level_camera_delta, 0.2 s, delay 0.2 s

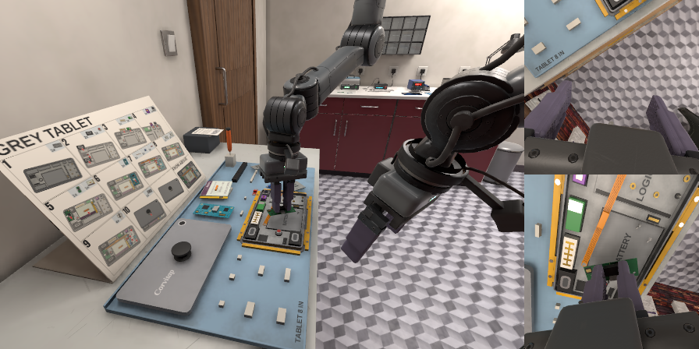R 42 333 477, -1 100 -7, 96 3 27, 17. L 167 257 285, -16 96 23, 82 0 58, 94. Base. Camera 395, -1 47 88, 100 1 0

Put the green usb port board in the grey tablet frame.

R478516439506553496497 L500500500500500500500 B500500500
